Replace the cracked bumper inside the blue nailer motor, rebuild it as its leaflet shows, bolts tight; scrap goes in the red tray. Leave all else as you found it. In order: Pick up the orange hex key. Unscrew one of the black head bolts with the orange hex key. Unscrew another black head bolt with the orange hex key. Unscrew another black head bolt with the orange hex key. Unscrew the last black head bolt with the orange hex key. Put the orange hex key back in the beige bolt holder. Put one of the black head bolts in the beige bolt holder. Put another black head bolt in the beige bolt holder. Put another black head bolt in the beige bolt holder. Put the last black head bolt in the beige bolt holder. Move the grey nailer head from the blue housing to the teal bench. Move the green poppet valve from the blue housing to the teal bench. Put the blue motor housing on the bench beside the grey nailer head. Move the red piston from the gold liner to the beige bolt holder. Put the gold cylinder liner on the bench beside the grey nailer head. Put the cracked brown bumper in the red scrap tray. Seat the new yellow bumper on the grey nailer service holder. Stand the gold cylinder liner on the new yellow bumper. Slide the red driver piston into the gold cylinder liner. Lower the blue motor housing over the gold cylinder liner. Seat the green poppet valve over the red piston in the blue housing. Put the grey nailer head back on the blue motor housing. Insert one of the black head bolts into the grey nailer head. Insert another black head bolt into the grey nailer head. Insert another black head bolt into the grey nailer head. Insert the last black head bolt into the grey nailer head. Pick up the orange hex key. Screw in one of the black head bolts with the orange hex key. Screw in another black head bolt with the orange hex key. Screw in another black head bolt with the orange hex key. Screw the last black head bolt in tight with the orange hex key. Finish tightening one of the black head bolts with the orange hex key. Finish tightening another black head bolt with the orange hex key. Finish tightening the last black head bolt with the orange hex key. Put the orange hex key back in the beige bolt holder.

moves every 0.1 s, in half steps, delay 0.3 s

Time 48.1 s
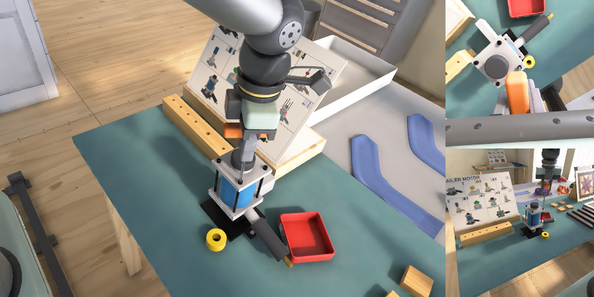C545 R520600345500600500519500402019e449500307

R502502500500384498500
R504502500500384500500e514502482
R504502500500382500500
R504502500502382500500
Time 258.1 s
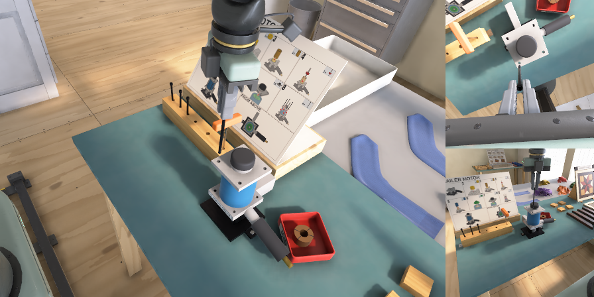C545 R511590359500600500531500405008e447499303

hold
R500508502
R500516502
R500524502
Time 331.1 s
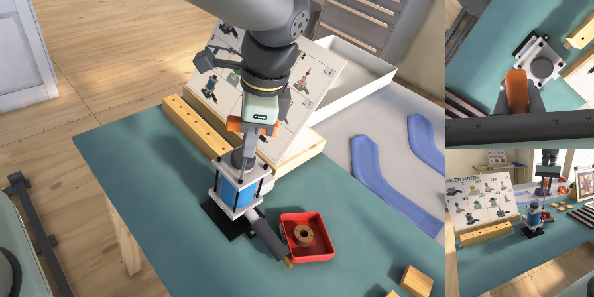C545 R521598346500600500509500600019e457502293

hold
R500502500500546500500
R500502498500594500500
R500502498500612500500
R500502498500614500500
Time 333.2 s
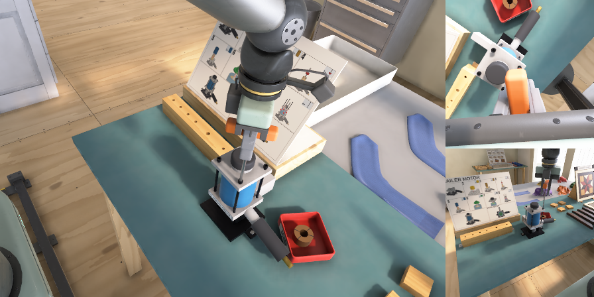C545 R521599345500600500470500404019e450500306

R502502500500614500500
R502502500500614500500
R500502500500614498500e498500506
R500502500500612498500
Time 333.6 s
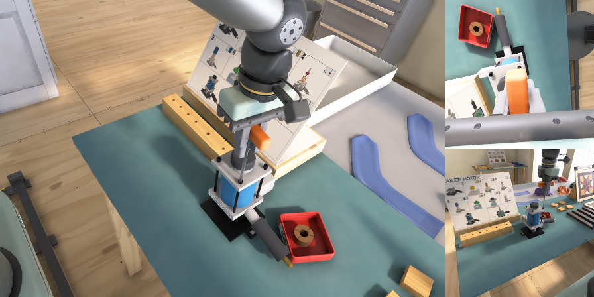C545 R521599346500600500408500460019e449500309

R502502500500612500500
R502500500500606500500
R502494500500566500500
R500488500500514500500
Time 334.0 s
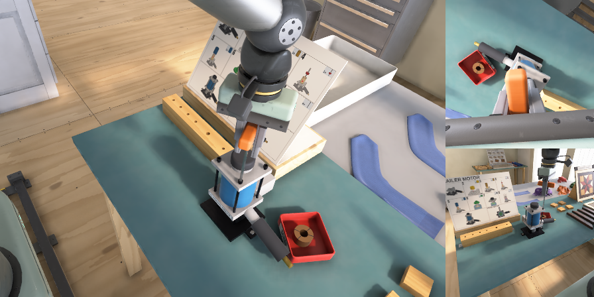C545 R521599346500600500410500543019e448500311

R500490500500454500500
R498496500500408500500
R498500500500388500500
R498500500500384500500
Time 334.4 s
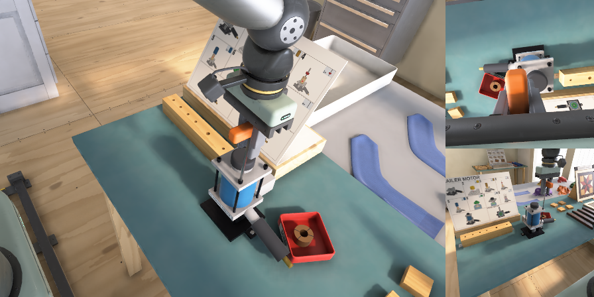C545 R521598346500600500440500580019e447500312

R498500500500384500500
R500500500500384500500
R500500500500384500500
R500500500500384500500
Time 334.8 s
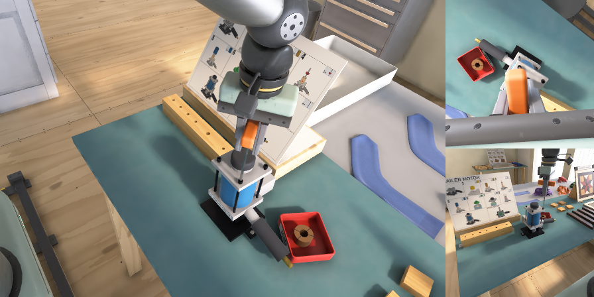C545 R521598346500600500401500515019e447500310

R500500498500384500500
R500500498500384500500
R500500498500384502500
R500500500500384502500
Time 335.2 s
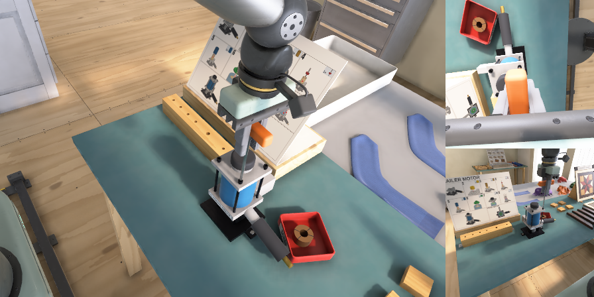C545 R521598346500600500425500434019e448500308

R500500500500382500500e510500482
R500500498500382500500
R500500498500384500500
R500500502500384500500
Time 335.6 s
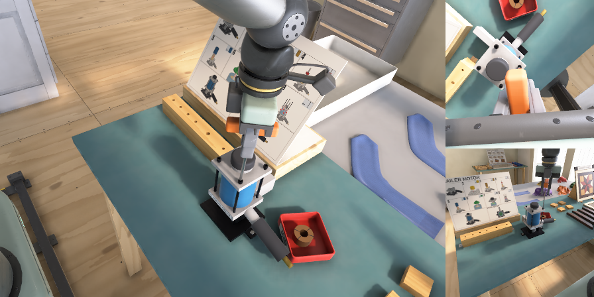C545 R521598345500600500504500400019e450500305

R502500500500384500500
R502500498500384500500
R500500500500384500500
R500500502500384500500
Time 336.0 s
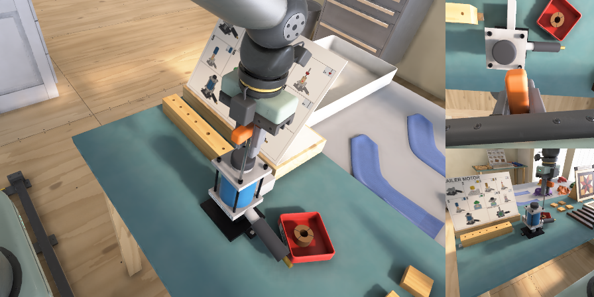C545 R521598345500600500580500440019e451500302

R502500502500384500500
R502500500500384500500
R500500500500384500500
R500502500500390500500e515506478
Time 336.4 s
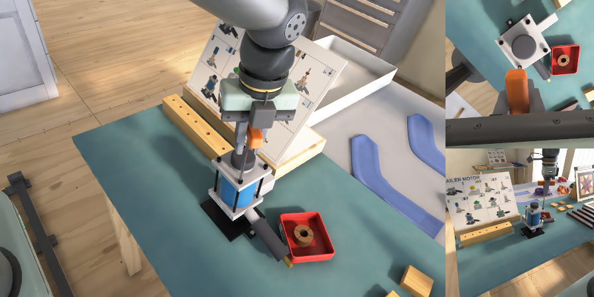C545 R521598345500600500597500523019e453501299

R500506500500432500500
R500510500500476500500
hold
hold
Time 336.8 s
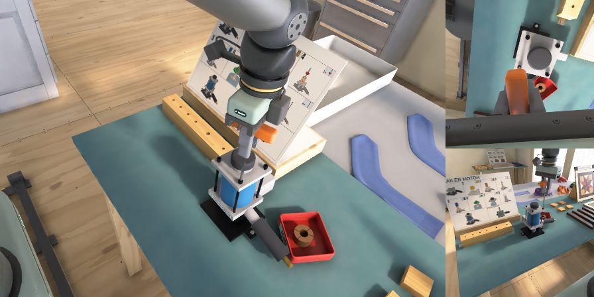C545 R521598346500600500545500589019e456502296

R500502500
hold
R500502500500510500500
R500502500500550500500
R500502498500592500500
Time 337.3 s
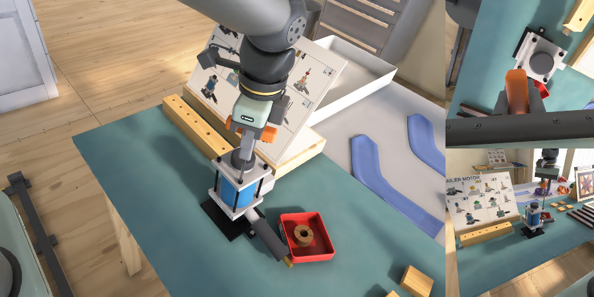C545 R521599346500600500535500594019e457502295

R500502498500614500500
R500502500500618500500
R500502500500618500500
R500502500500618500500
